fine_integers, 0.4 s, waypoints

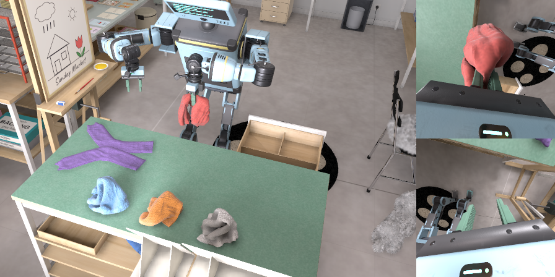R 411 -292 952, -1 0 -100, 42 -91 0, 49. L 459 56 985, 1 1 -100, -100 1 -1, 10. Base. Camera 1931 589 2019, -75 -23 -63, -32 95 4
41125,-29245,95159,30653,6769,-151,4889,45891,5591,98480,-21980,22241,18,996,0,0,0

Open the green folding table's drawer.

41169,-29226,95154,30655,6768,-156,4889,45890,5597,98491,-21992,22237,25,545,1786,-182,0
